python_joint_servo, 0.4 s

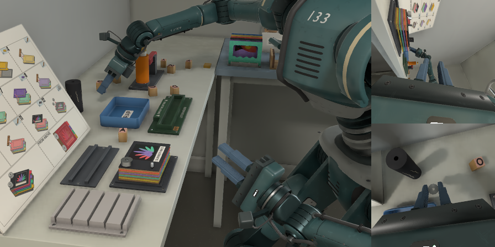R joints 68 74 -79 98 -124 56 50, 541 -452 59, 55 -16 -82, -27 -96 1, 24. L joints 16 60 -82 124 56 49 52, 295 74 91, 59 -73 34, -30 19 93, 24. Torso joints 342. Base. Camera 499 829 517, -15 -90 -42, -99 16 2
right.servo_j([1.186, 1.287, -1.381, 1.709, -2.169, 0.974, 0.869])
right.gripper.move(0.024)
left.servo_j([0.277, 1.044, -1.439, 2.167, 0.977, 0.852, 0.913])
left.gripper.move(0.024)
torso.move(0.342)
base.move(0.000, 0.000, 0.000)

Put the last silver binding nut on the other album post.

right.servo_j([1.195, 1.291, -1.375, 1.716, -2.159, 0.989, 0.863])
right.gripper.move(0.022)
